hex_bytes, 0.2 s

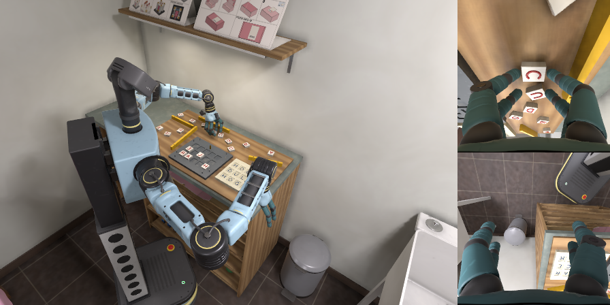R 143 804 629, 0 100 0, -83 0 55, 112, tips 19 -66 131, 19 66 131, -19 66 131, -19 -66 131. L -33 933 1319, 23 96 -18, 62 0 78, 38, tips 19 27 131, 19 -27 131, -19 -27 131, -19 27 131. Base. Camera 967, 3 64 77, 100 -5 0

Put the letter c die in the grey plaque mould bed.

800800800800800800000800800800800800800800800800800800800800800800800800800D678007A97CD8008A17C08008AC7C080075F7C0800800800
